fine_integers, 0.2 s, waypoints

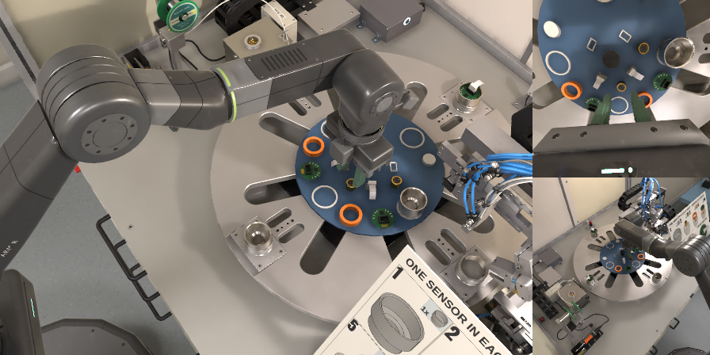R 772 41 65, -1 0 -100, 25 -97 0, 33. Base. Camera 479 -371 877, 16 48 -86, 93 -36 -3
77157,4142,6539,31158,3962,-167,3275,0,0,0

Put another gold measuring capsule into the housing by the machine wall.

77762,4296,5893,31165,3967,-39,3275,9,-13,-1
